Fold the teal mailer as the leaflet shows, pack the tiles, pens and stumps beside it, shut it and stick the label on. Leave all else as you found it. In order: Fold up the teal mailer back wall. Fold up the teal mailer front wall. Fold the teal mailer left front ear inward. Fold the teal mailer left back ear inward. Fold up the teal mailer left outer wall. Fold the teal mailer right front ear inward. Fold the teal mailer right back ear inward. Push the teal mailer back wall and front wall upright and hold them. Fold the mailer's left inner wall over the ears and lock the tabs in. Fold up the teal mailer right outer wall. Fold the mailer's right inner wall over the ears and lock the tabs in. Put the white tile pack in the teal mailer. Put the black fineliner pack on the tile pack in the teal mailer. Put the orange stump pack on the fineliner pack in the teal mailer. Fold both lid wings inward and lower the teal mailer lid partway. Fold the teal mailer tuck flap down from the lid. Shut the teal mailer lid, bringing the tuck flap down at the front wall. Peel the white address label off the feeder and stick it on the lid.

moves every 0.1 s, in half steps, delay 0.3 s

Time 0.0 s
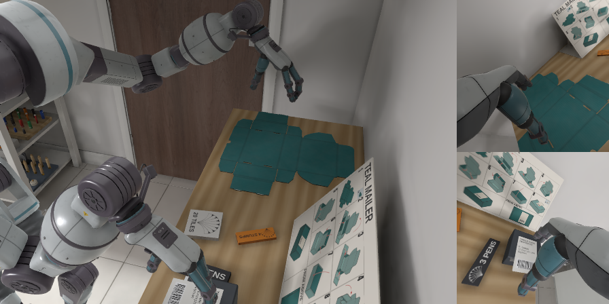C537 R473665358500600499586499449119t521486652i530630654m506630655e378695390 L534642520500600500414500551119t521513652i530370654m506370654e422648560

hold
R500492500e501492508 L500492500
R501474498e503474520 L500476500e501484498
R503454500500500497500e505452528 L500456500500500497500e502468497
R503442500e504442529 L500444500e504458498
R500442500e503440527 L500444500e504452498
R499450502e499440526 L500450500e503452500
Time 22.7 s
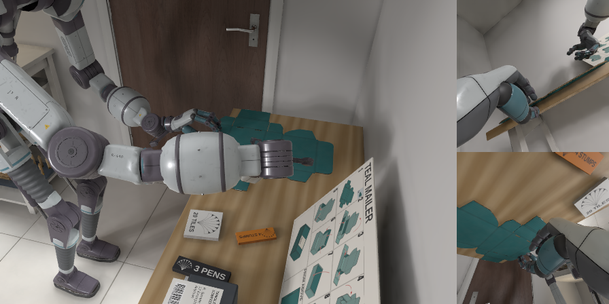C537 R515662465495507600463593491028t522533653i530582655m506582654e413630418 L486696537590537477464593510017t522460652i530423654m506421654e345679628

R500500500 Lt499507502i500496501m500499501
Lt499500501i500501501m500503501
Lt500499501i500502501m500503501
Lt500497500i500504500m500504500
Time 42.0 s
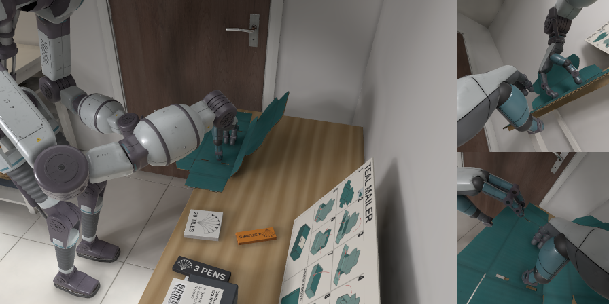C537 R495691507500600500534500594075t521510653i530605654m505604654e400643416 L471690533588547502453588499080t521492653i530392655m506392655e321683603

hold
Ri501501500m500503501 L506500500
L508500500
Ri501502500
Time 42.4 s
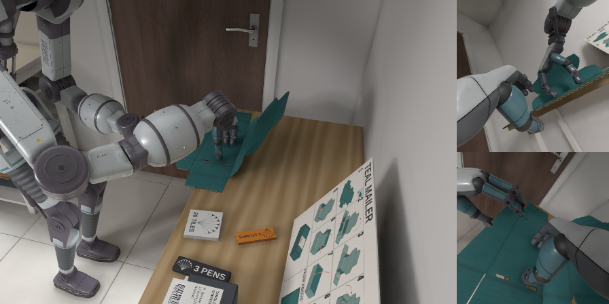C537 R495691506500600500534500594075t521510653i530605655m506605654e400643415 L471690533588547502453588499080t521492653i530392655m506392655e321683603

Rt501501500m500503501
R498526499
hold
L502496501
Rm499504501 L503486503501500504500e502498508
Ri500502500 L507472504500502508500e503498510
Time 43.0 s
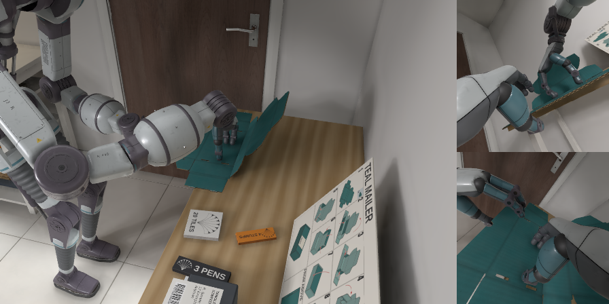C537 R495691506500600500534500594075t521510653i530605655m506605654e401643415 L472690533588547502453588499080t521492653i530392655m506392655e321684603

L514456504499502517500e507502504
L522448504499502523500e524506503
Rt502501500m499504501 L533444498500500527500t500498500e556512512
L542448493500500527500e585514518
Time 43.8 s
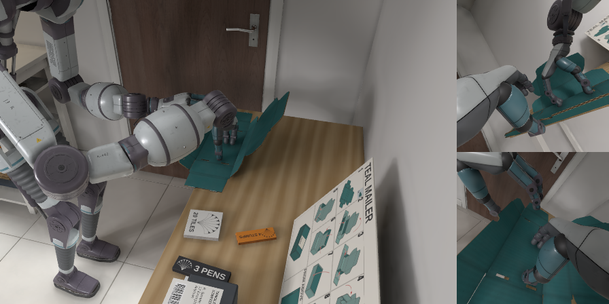C537 R496691506500600500534500594075t521510653i530606655m506606654e400643415 L478677533576565501435576499087t521499653i530392655m506392655e337686606

Rt501500500 L553500488499500511500t502487501
L547506490499498509500t503486501e555506487
L537510493500498506500e541504491
Ri501500500 L528512496499500504500t503489500e526502496
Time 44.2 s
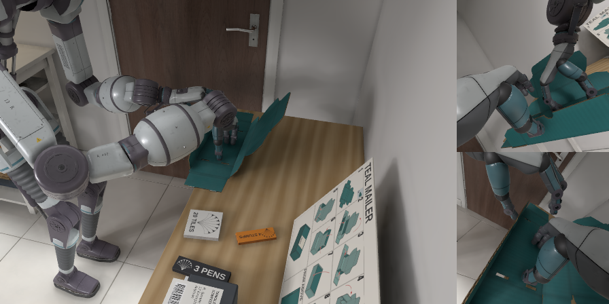C537 R496691506501600500534500594075t522511653i530607654m505606654e400643416 L488673530568573501426568500084t520497653i530392655m506392655e351688603

Rt501500500 L516510499499504502500
L502508506499510498500
L488502514499518496500t502496500
Ri500499501m500504502 L477498522499526496500t501499500
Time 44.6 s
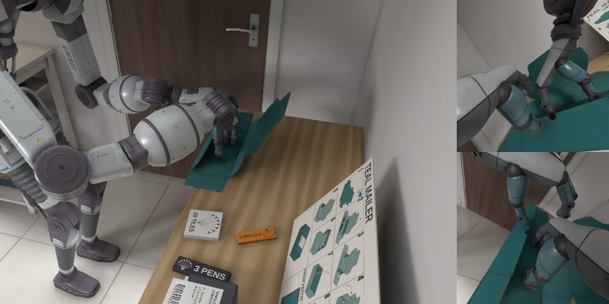C537 R496691506501600500534500594075t522511653i530607654m505606654e400643415 L494674529564577500423564501076t521488653i530392655m506392655e358688602

L471498528499534496500t500501500
Rt501499501 L470498530498538494500t499503500
R498526501499500502500 L471502530496540495500t499504500e512424653
Rm500504501 L477502528497542497500t498504500e523414648
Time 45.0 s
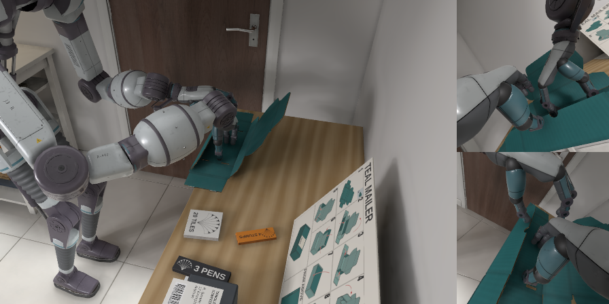C537 R496691506501600500534499594075t522511653i530607655m505606654e400643415 L490673531565576491425566512072t523485653i530392655m506392655e358683621

R498526499 L479504527498542499500t498504500e530406637
Ri499499499 L481506527496542499500e532402624
Rt500501500i499501499m500501500 L481506527496540499500t499502500e535398613
Rt500505500i500498500m500499500 L481506527497540497500
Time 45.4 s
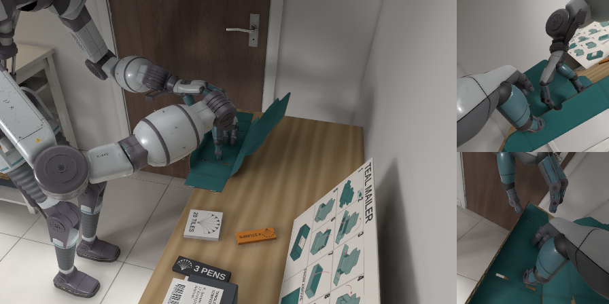C537 R496691507501600500534499594075t521510653i530606655m505605655e400643416 L485672535563573474433568529077t523489653i530392655m506392655e360671643

Rt500507500i500497500m500498500 L481506527498542499500
Rt500506500i500499500m501499500 L480506525498542499500
Rt500504500 L485506526498542499500
Rt500503500i501500500 L485508526496542499500
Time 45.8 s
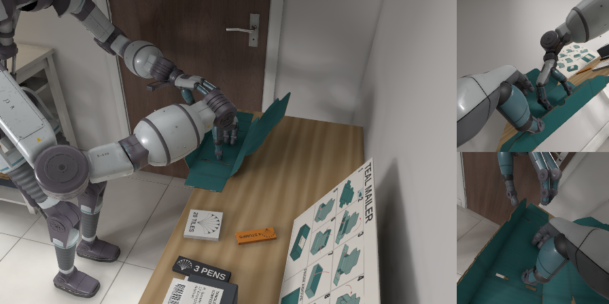C537 R496691507500600500534500594075t521510653i530605654m505605654e401643416 L480672539555571456445570545079t522492653i530392655m506392655e367652666

L489506531496542501500
Rt500502500m500500501 L492508534496542501500e553424530
L497508539498542501500e552436520
Rt500501500i500501500 L500510540498542501500
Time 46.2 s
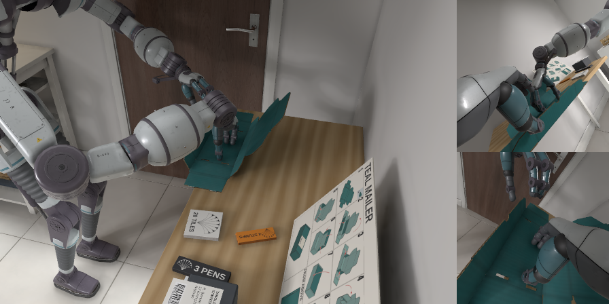C537 R496691507500600500534500594075t521510653i530606654m506605654e401643416 L475672543541569441462572558079t521492653i530392655m506392655e376632679

L502508541497542503500
L500510542497542503500
L500512542499542502500
Rm500501500 L500512540499540502500
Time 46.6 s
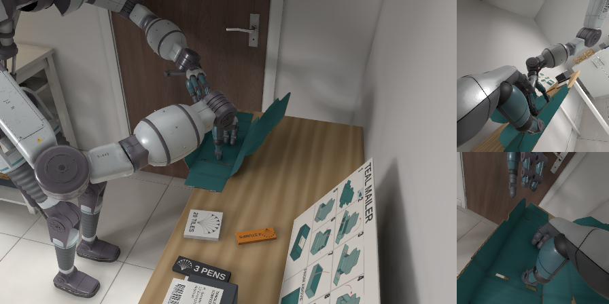C537 R496691507500600500534500594075t521510653i530606654m506605654e401643416 L473672551521567429483574565079t521492653i530392655m506392655e389618683

L501510537499538502500
L501510531499534502500
L501510523499526502500
L500510515501518502500
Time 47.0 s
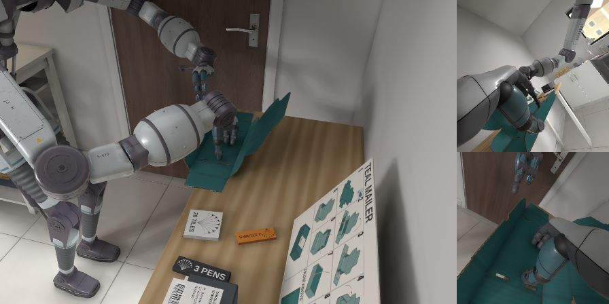C537 R496691507500600500534500594075t521510653i530606654m506605654e401643416 L472672558503565424499576565079t521492653i530392655m506392655e395617681

hold
hold
hold
L502504501501500502500
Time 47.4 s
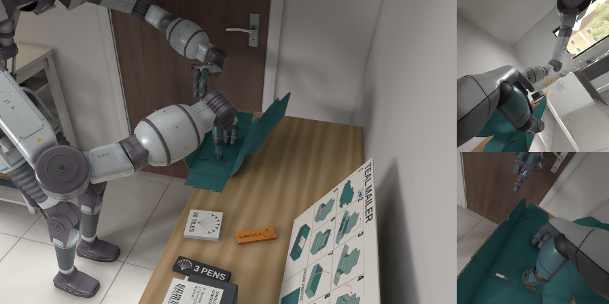C537 R496691507500600500534500594075t521510653i530606654m506605654e401643416 L471673563488564424511577563079t521492653i530392655m506392655e400620678

L504508499
L508514491
L515522481501502502500
L525530471
L536530468501502502500
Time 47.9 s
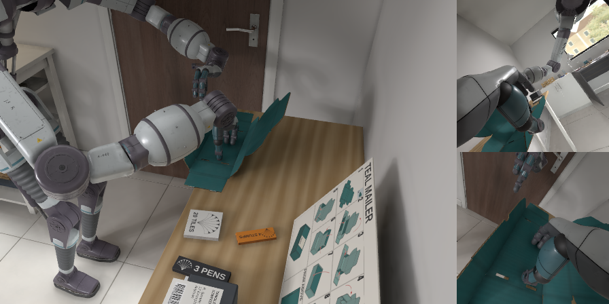C537 R496691507500600500534500594075t521510653i530606654m506605654e401643416 L471674563487564424511577563079t521492653i530392655m506392655e400621677

L548524473
L559510474
L565496472
L562486464498500501500
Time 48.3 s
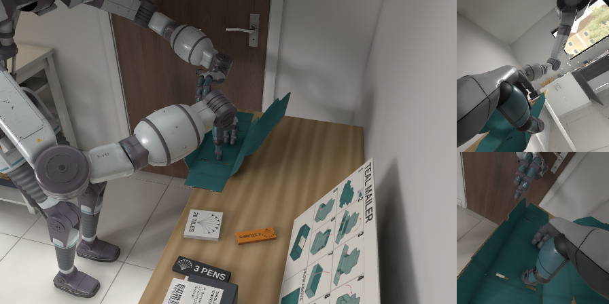C537 R496691507500600500534500594075t521510653i530606654m506605654e401643416 L476679557485564425511577563079t521492653i530392655m506392655e406629669

L553482454496500501500
L537486443492500502500
L517492434486500502500
L497500436484498503500t498499500
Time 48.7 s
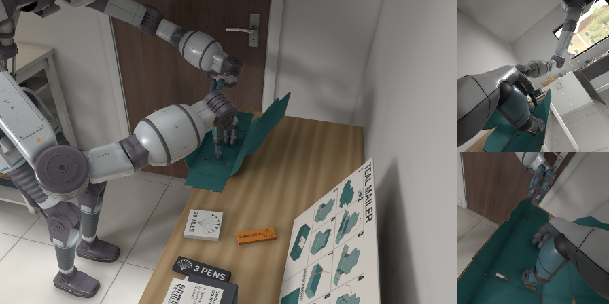C537 R496691507500600500534500594075t521510653i530606654m506605654e401643416 L488678551484563424511578562080t522492653i530392655m506392655e415634660

L479508444484498503500
L471512461486500502500
L474514477490500501500
L492510500t500499500
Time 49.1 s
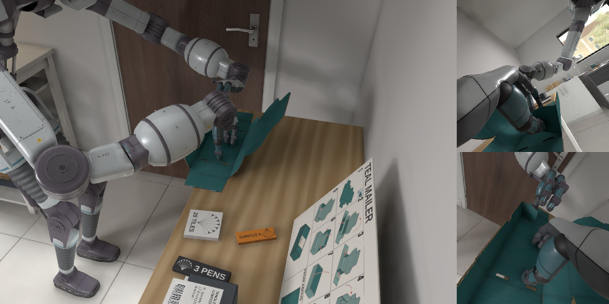C537 R496691507500600500534500594075t521510653i530606654m506605654e401643416 L490676538483556419510583555080t521493653i530392655m506392655e416641653

L515502527502500499500t501499500
L539494551506500500500
L557490570510500499500
L571492574512500498500
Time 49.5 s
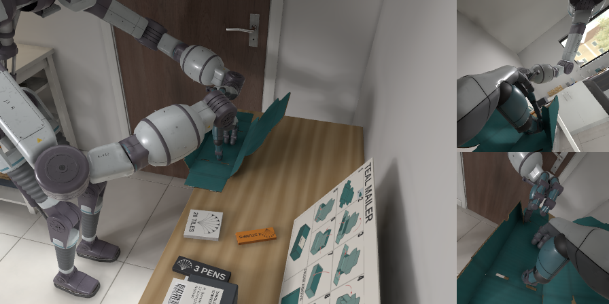C537 R496691507500600500534500594075t521510653i530606654m506605654e401643416 L486677534483551416509586550079t520492653i530392655m506392655e414644652

L581496565512500498500t501501500
L591504550512500498500
L600514534512500498500
L606518520510500499500
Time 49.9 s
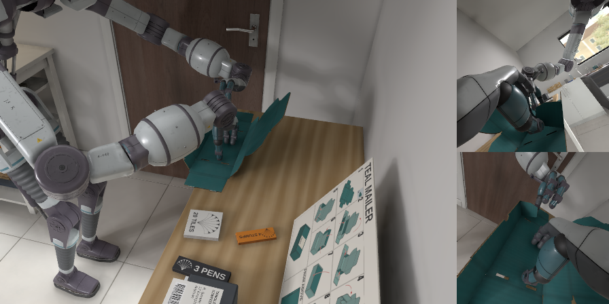C537 R496691507500600500534500594075t521510653i530606654m506605654e401643416 L498675549484557419510582556079t521492653i530392655m506392655e421637653

L606522505508500500500
L598520491
L580518475506500498500
L555514460
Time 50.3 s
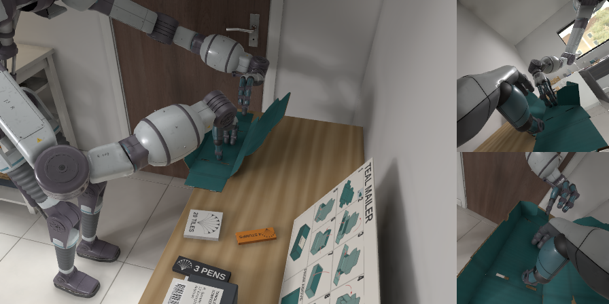C537 R496691507500600500534500594075t521510653i530606654m506605654e401643416 L518678556484562423511578561080t522492653i530392655m506392655e435635639

L524510449
L496508447
L474502458
L459498475
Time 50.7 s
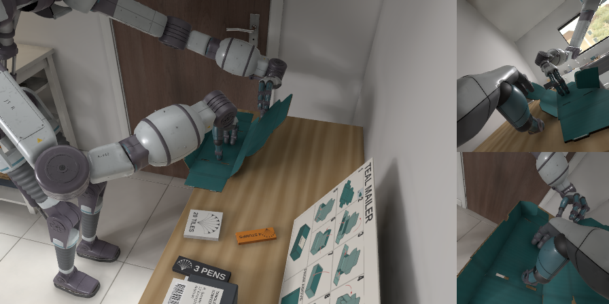C537 R496691507500600500534500594075t521510653i530606654m506605654e401643416 L532681550485564425512577563080t522492653i530392655m506392655e446634624

L446494494
L439484500
L436478497496500501500
L440478481490500503500
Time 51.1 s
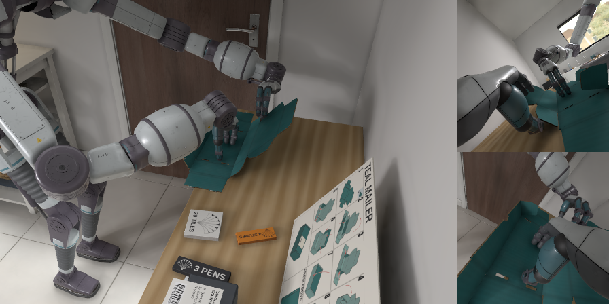C537 R496691507500600500534500594075t521510653i530606654m506605654e401643416 L526680543485565425512576564080t522493653i530392655m506392655e439637631

L447484464487500504500t501499500
L461492449483500505500
L480502441483500505500
L494512441484500503500
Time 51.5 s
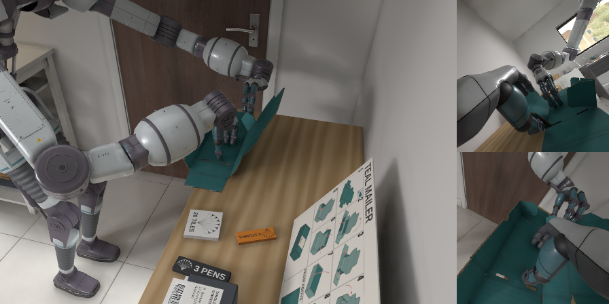C537 R496691507500600500534500594075t521510653i530606654m506605654e401643416 L513676541485562423511578561081t521493653i530392655m506392655e431638642

L506516452486500502500t501498501
L511516474
L507512502
L502504539504500499500
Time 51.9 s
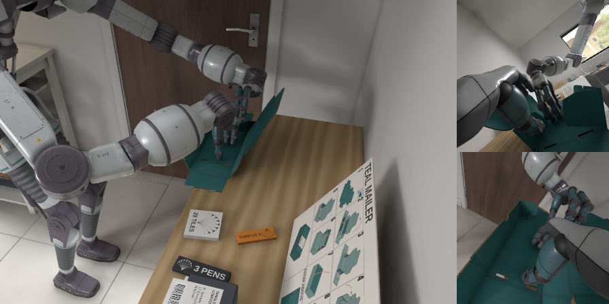C537 R496691507500600500534500594075t521510653i530606654m506605654e401643416 L509675529484553417510585552080t522493653i530392655m506392655e430645635

L496496575508500498500
L492492597510500499500t500501499
L488494604510498499500
L482498606510494499500
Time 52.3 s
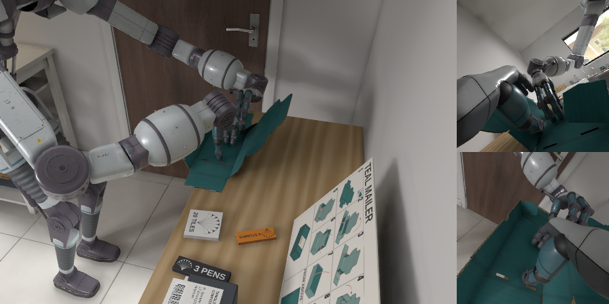C537 R496691507500600500534500594075t521510653i530606654m506605654e401643416 L509676532484553417509585552078t522491654i530392655m506392655e429643638

L476502606510490499500t499501500
L470508606508484500500
L463514605506480500500
L465520597506478500500
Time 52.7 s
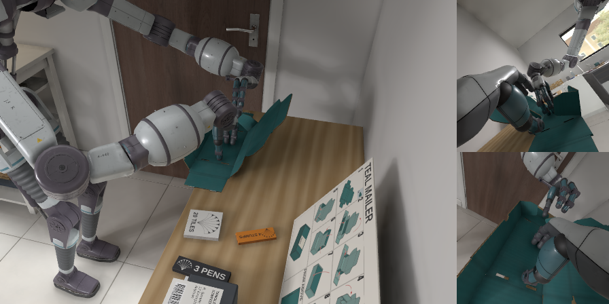C537 R496691507500600500534500594075t521510653i530606654m506605654e401643416 L506675554487559420509581558079t522492653i530392655m506392655e420635655

L470528580506480500500
L481538554504484501500
L495550525502488501500
L503554497501492502500
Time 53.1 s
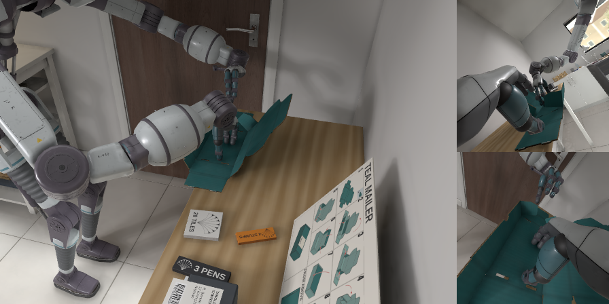C537 R496691507500600500534500594075t521510653i530606654m506605654e401643416 L499678574499563423500577563080t521492653i530392655m506392655e406627671

L503544476
L501524462
L499504456
L501486462498502499500
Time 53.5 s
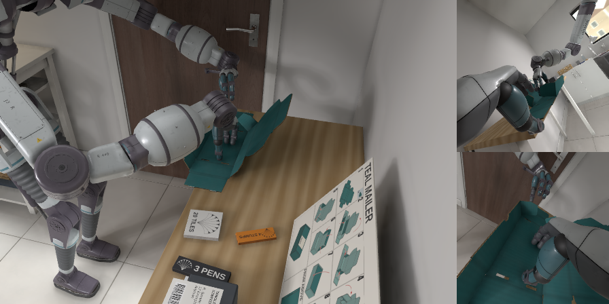C537 R496691507500600500534500594075t521510653i530606654m506605654e401643416 L497687578504564423495577564080t521492653i530392655m506392655e403630670

L502466472496506499500
L506454479492510500500
L510444478490514501500
L511446469486518502500
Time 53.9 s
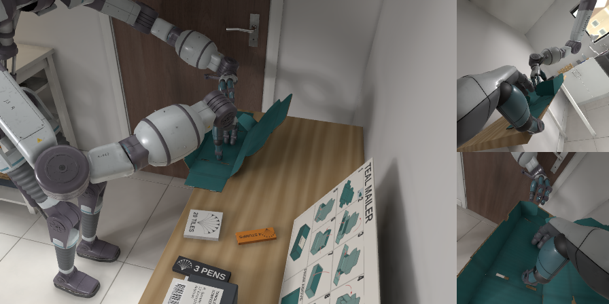C537 R496691507500600500534500594075t521510653i530606654m506605654e401643416 L497687571504563423496577563080t521493653i530392655m506392655e404632669

L514448456484520501500t500499500
L514458443484522501500
L513468433486520502500
L507480429489516504500t500497500
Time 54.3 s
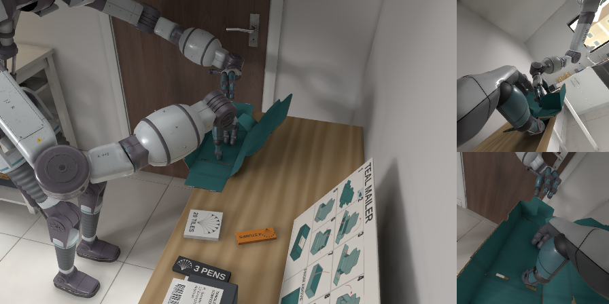C537 R496691507500600500534500594075t521510653i530606654m506605654e401643416 L498675565495557418502582557081t521494653i530392655m506392655e410633664

L504494430490510503500
L501502435
L498508446496502501500
L496506459498500499500
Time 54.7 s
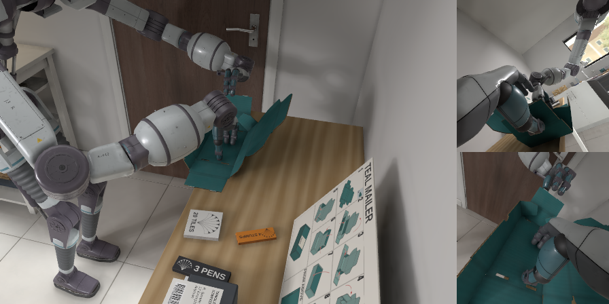C537 R496691507500600500534500594075t521510653i530606654m506605654e401643416 L499668552484549414508587548080t521493653i530392655m506392655e418638654

L498508473
L500506485
hold
hold
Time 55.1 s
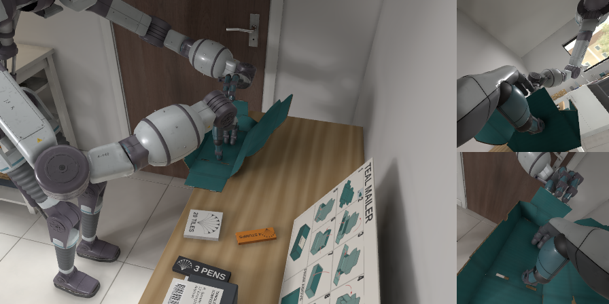C537 R496691507500600500534500594075t521510653i530606654m506605654e401643416 L498669542483547414509588547079t522491653i530392655m506392655e420641650

hold
L505502509t499500501
L510500526502500501500
L517490549506500500500t499501500
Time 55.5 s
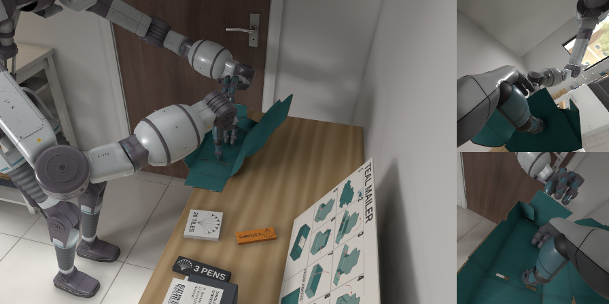C537 R496691507500600500534500594075t521510653i530606654m506605654e401643416 L498669541483548414509588547079t522491653i530392655m506392655e420641650

L522478564512500498500
L524462570520500496500
R497522497 L523450562525500494500
R496512495 L522446544530500495500
